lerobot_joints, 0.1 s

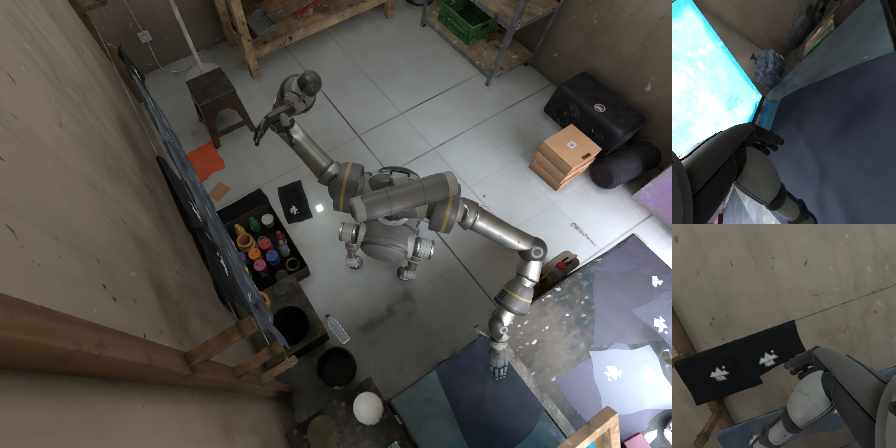R joints 89 124 39 105 101 -104 105, 351 -364 1411, 88 19 -44, 28 -95 15, 81, tips 13 -10 103, 18 89 104, 3 90 105, -11 90 102, -24 88 86. L joints 85 79 -79 93 18 -30 61, 678 512 653, 12 28 -95, -99 -3 -13, 81, tips 13 10 103, 18 -88 104, 3 -89 106, -11 -89 102, -23 -86 87. Torso joints 83. Camera 953 -10 2253, -42 -13 -90, -24 97 -3
{"right_j1.pos": 89.3, "right_j2.pos": 124.2, "right_j3.pos": 38.7, "right_j4.pos": 105.4, "right_j5.pos": 101.1, "right_j6.pos": -103.5, "right_j7.pos": 104.8, "right_grip.pos": 100, "right_thumb_x.pos": 12.5, "right_thumb_y.pos": -10.4, "right_thumb_z.pos": 103.3, "right_index_x.pos": 17.8, "right_index_y.pos": 89.0, "right_index_z.pos": 104.3, "right_middle_x.pos": 3.3, "right_middle_y.pos": 89.6, "right_middle_z.pos": 105.3, "right_ring_x.pos": -10.6, "right_ring_y.pos": 89.9, "right_ring_z.pos": 102.2, "right_little_x.pos": -23.7, "right_little_y.pos": 87.8, "right_little_z.pos": 85.8, "left_j1.pos": 85.0, "left_j2.pos": 78.8, "left_j3.pos": -79.1, "left_j4.pos": 92.8, "left_j5.pos": 18.4, "left_j6.pos": -29.6, "left_j7.pos": 61.0, "left_grip.pos": 100, "left_thumb_x.pos": 12.8, "left_thumb_y.pos": 9.8, "left_thumb_z.pos": 103.5, "left_index_x.pos": 18.1, "left_index_y.pos": -88.5, "left_index_z.pos": 104.5, "left_middle_x.pos": 3.4, "left_middle_y.pos": -89.3, "left_middle_z.pos": 105.6, "left_ring_x.pos": -10.6, "left_ring_y.pos": -89.2, "left_ring_z.pos": 101.8, "left_little_x.pos": -22.7, "left_little_y.pos": -85.8, "left_little_z.pos": 86.9, "t1.pos": 83.1}

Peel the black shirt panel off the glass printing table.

{"right_j1.pos": 89.3, "right_j2.pos": 124.1, "right_j3.pos": 38.7, "right_j4.pos": 105.4, "right_j5.pos": 101.1, "right_j6.pos": -103.5, "right_j7.pos": 104.8, "right_grip.pos": 100, "right_thumb_x.pos": 12.5, "right_thumb_y.pos": -10.3, "right_thumb_z.pos": 103.3, "right_index_x.pos": 17.8, "right_index_y.pos": 89.0, "right_index_z.pos": 104.3, "right_middle_x.pos": 3.3, "right_middle_y.pos": 89.6, "right_middle_z.pos": 105.3, "right_ring_x.pos": -10.6, "right_ring_y.pos": 89.9, "right_ring_z.pos": 102.2, "right_little_x.pos": -23.7, "right_little_y.pos": 87.8, "right_little_z.pos": 85.8, "left_j1.pos": 82.6, "left_j2.pos": 78.8, "left_j3.pos": -80.0, "left_j4.pos": 93.1, "left_j5.pos": 17.0, "left_j6.pos": -29.5, "left_j7.pos": 61.4, "left_grip.pos": 100, "left_thumb_x.pos": 12.5, "left_thumb_y.pos": 10.5, "left_thumb_z.pos": 103.5, "left_index_x.pos": 18.0, "left_index_y.pos": -87.8, "left_index_z.pos": 104.7, "left_middle_x.pos": 3.5, "left_middle_y.pos": -89.7, "left_middle_z.pos": 105.7, "left_ring_x.pos": -10.5, "left_ring_y.pos": -89.7, "left_ring_z.pos": 101.7, "left_little_x.pos": -23.0, "left_little_y.pos": -87.3, "left_little_z.pos": 86.2, "t1.pos": 83.0}
